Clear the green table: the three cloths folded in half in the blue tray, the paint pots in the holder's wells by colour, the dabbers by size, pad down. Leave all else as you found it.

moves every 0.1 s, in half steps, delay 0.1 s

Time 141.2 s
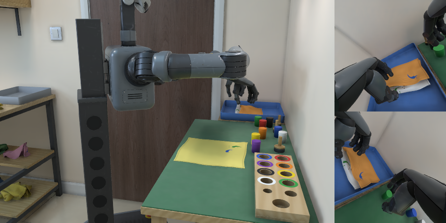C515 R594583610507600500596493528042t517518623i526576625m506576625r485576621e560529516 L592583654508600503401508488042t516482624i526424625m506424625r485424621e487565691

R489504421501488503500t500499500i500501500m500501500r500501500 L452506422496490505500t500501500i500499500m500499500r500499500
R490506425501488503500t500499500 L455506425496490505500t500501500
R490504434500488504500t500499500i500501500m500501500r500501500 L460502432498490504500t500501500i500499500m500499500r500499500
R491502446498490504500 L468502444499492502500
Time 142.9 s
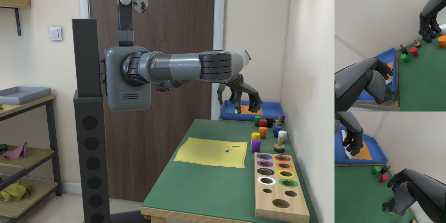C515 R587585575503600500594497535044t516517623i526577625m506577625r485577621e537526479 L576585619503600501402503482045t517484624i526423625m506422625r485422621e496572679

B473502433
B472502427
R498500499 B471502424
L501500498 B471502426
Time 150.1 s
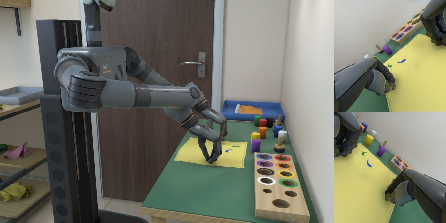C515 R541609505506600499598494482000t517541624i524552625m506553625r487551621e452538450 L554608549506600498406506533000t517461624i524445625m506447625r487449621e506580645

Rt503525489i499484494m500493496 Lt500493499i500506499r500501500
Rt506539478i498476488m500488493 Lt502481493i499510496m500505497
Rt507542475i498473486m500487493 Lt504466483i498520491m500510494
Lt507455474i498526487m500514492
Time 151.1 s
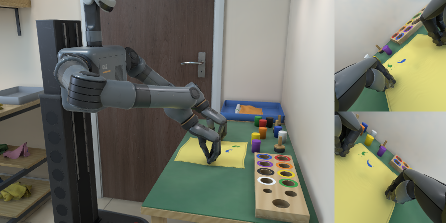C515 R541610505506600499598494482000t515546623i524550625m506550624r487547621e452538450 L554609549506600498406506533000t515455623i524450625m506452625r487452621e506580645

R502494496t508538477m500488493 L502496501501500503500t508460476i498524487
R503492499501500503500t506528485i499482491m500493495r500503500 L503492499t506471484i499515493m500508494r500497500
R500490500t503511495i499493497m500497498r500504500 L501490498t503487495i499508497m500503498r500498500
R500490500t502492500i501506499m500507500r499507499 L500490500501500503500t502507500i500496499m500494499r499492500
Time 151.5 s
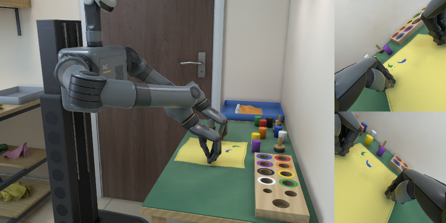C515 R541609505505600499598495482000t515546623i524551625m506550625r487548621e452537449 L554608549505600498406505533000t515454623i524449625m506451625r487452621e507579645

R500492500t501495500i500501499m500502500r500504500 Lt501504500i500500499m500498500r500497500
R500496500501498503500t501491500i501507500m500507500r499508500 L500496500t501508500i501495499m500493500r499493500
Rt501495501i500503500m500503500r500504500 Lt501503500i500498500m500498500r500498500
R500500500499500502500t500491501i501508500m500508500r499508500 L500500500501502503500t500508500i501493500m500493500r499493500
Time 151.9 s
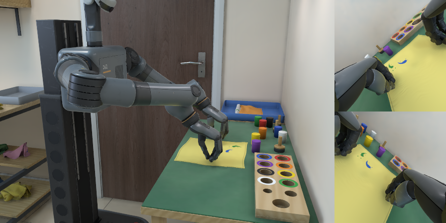C515 R541608505504600499598496482000t516540623i524555625m506555624r487555621e452536449 L554607549504600499406504533000t516460623i524446625m506446625r487446621e507578645

Rt500497500i500503500m500503500r500503500 Lt500503500i500497500m500497500r500498500
R502500501501500503500t500493500i501507500m500507500r499507500 Lt500508500i501493500m500493500r499493500
Rt500498500i500502500m500502500r500502500 Lt500503500i500498500m500498500r500498500
Rt500493500i501506500m500507500r499507500 L500500500501498503500t500507500i501493500m500493500r499493500
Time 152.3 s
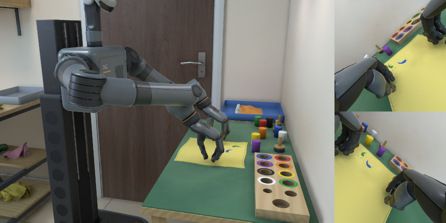C515 R541608505503600499598497482011t517533623i525561625m506561624r486561621e452536449 L554607549502600499406503534008t517465623i525441625m506441624r486441621e507578644

Rt500497500i500502500m500502500r500502500 Lt500502500i500498500m500497500r500497500
R500500500501500503500t500493500i501507500m500507500r499507500 Lt500507500i501493500m500493500r499493500
Rt500498500i500502500m500502500r500502500 L502500501t500502500i500498500m500498500r500498500
Rt500493500i501507500m500507500r499507500 Lt500507500i501493500m500493500r499493500
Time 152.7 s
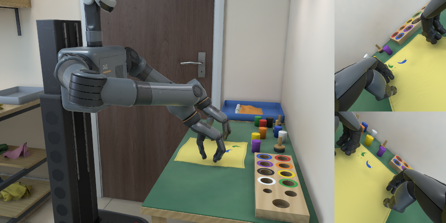C515 R541608505501600500598499482023t517527623i525567625m506567624r486567621e452536450 L554607549501600500406501533020t517471623i525435625m506434624r486434621e508578644

Rt500489500i501510500m500510500r499510500 Lt500511500i501490500m500489500r499490500
Rt500484500i501515500m500515500r499514500 Lt500516500i501485500m500485500r499487500
Ri501512500m500512500r499512500 Lt500514500i501487500m500487500r499487500
hold
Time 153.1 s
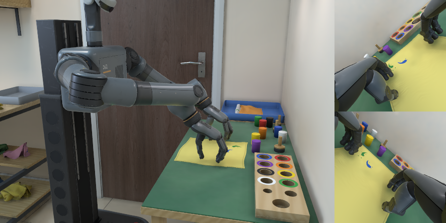C515 R541608505501600500598499482041t517518624i526576625m506576624r485576621e452536450 L554607549501600500406501533038t517480623i526426625m506425625r485425621e508578644

hold
hold
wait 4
R500502500 L498502499
R500504500 L498504499
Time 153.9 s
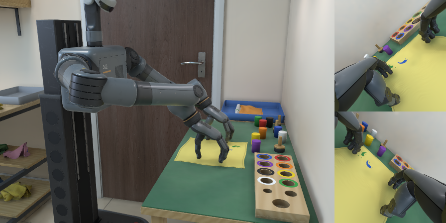C515 R541608505501600500598499482060t516509624i527585625m506585624r484585621e452536450 L554607549501600500406501533060t517492623i527415625m506415624r484415621e508578644

R498506499 L500506500
R500508500 L500506500
R500508500 L500506500
R500506500 L500506500
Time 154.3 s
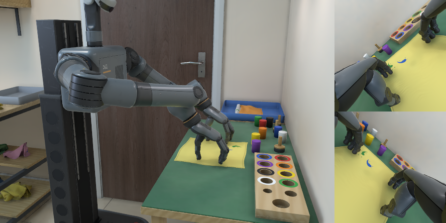C515 R541609505501600500598499482060t516509624i527585625m506585624r484585621e452537450 L554608549501600500406501533060t517492623i527415625m506415624r484415621e507578644

R500504500 L500506500
R500504500 L500504500
R500504500 L500504500
R500506500
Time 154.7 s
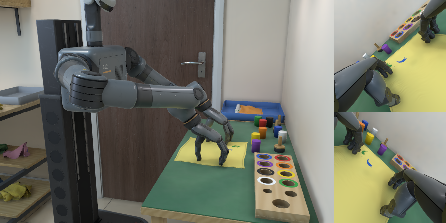C515 R541610505501600500598499482060t516509623i527585625m506585624r484585621e453537450 L554609549501600500406501533060t516492623i527415625m506415624r484415621e507579644

Rt501499500 L500506500501500503500
hold
hold
Lt501500500
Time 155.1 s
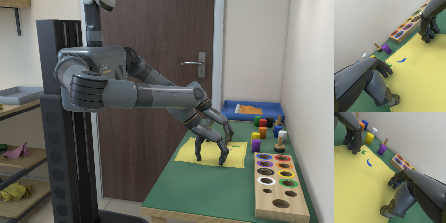C515 R541610505501600500598499482060t516508623i527585625m506585624r484585621e453537450 L554609549501600500406501533060t516492623i527415625m506415624r484415621e507579644

Li500499500m500499501
Rt501501500i500499500r500498500 Lt501498500i500501500r500502500
Rt501506500i500497500m500499500r501494500 Lm500502500
Rt501510500i500495500m500497500 Lt500496500i500502500m500501500r500505500
Rt501513500i500493500m500496500 Lt500492500i500504500m500502500r500505500
Rt501515499i500493500m500495500r500498500 Lt500488500i499507500m500504500
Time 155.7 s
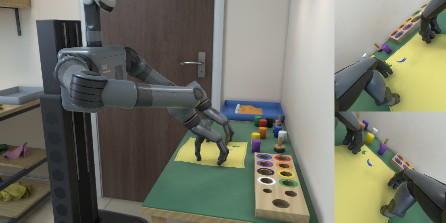C515 R541610505500600500598500482057t516510623i527582625m506585624r484580621e453537450 L554609549501600500406501533058t517490623i527416625m506415624r484418621e507579644

Rt502518498i499493499m500494499r500497500 Lt501482498i499511499m500506499r500503500
Ri500494499m500494499r500496500 Lt501480497i499512499m500509499r500503500
Rt501509499m500495500r501494500 Lt501485497i499510499m500508499r500505500
Rt500505500m500497501r501494500 Lt500495499m500506500r501507500
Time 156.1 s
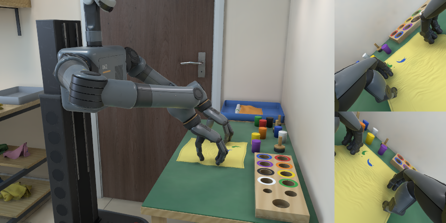C515 R541610505500600500598500482037t517522623i526573624m506578623r485577621e453537450 L554609549501600500406501533031t518471622i526424624m506422623r485423621e507579644

Rt500503500 Lt500501501m500504501r501506500
Rt500501500i500501501r500499500 Lt500506502i500502500m500501501r500502500
Rt500497500i500504501m500501500r500504500 Lt499511502i500498501m500498501r500496500
Rt500495501i500505501m500502500r499506500 Lt499514502i500495501m500496501r499493500
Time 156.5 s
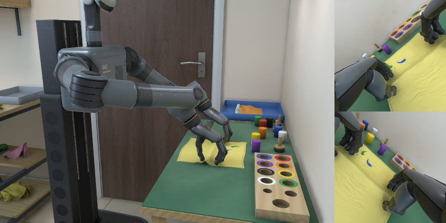C515 R541610505500600500598500482037t517521623i526573624m506576624r485572621e453537450 L554609548501600499406501533027t518470622i526427624m506426624r485429621e507579644

Rt500494500 Lt499512501
Rt500494501i500503500m500502500r500503500 Lt500510500i501494500m500496500
Rt500493501 Lt500508500m500496500
R498506499t500493501 Lt500507500i501494500m500496500
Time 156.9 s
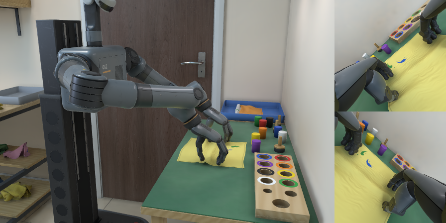C515 R541610505501600500598499482042t517519623i526577625m506578624r485578621e453537450 L554609549501600500406501534043t517483623i526425624m506423624r485422621e507579644

Rt500494501i500498500m500498500r500499500 Lt500503501i500496501m500499501r500502500
Lt500500501i500498500m500498500
Rt499494500 Lt500493500i500503500m500501500r501506500
Rt499493500r500499500 Lt501487498i500506499m500503499
Lt501484497i499508499
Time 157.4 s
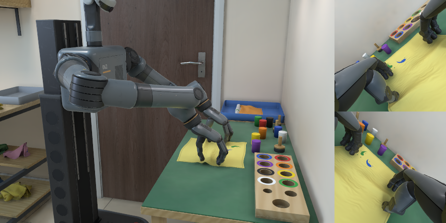C515 R541610505501600500598499482041t517519624i526576625m506576624r485577621e453537450 L554609549501600500406501533045t517485624i526423624m506422624r485424621e507579644

Lm500504500r500502500
R496506498t499493501 Lt500495500r500503500
R496506500 Lt499512502i500496501m500498501r500495500
hold
